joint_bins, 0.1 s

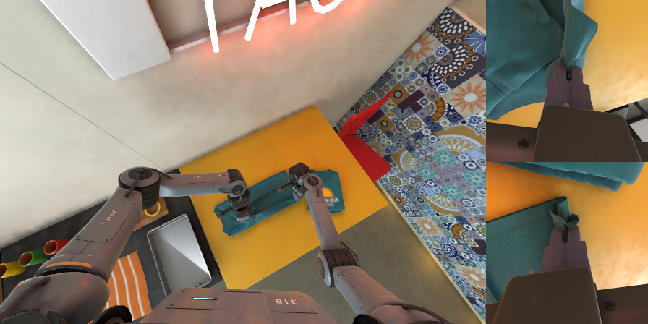R joints 4 6 -7 69 -26 -96 92, 338 -270 841, -38 -20 -90, -80 -43 43, 4. L joints 49 11 -104 81 -63 -15 83, 226 2 888, -35 -10 -93, -90 -26 36, 3. Torso joints 662. Base. Camera 212 2 1767, 31 1 -95, 3 -100 0

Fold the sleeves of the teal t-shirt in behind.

131 128 126 123 129 127 128 9 129 125 127 119 127 135 118 8 128 128 128 128
